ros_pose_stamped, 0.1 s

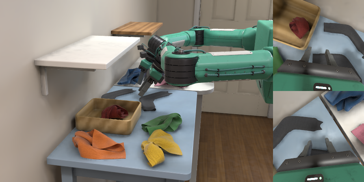R 666 -157 870, 35 -13 -93, -37 -93 -1, 48. L 630 68 887, 54 9 -84, 19 -98 2, 49. Base. Camera 376 1408 1328, 19 -93 -31, -98 -21 1
right_pose: {position: {x: 0.6663, y: -0.1574, z: 0.8702}, orientation: {x: 0.964, y: -0.189, z: 0.187, w: 0.030}}
right_gripper: {position: 0.0479}
left_pose: {position: {x: 0.6297, y: 0.0678, z: 0.8874}, orientation: {x: -0.954, y: -0.092, z: -0.286, w: 0.019}}
left_gripper: {position: 0.0491}
base: {forward: 0.0000, left: 0.0000, turn_left: 0.000}

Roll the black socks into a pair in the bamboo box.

right_pose: {position: {x: 0.6825, y: -0.1585, z: 0.8596}, orientation: {x: 0.963, y: -0.185, z: 0.194, w: 0.029}}
left_pose: {position: {x: 0.6375, y: 0.0500, z: 0.8784}, orientation: {x: -0.950, y: -0.105, z: -0.293, w: 0.033}}
base: {forward: 0.0000, left: 0.0000, turn_left: -0.001}
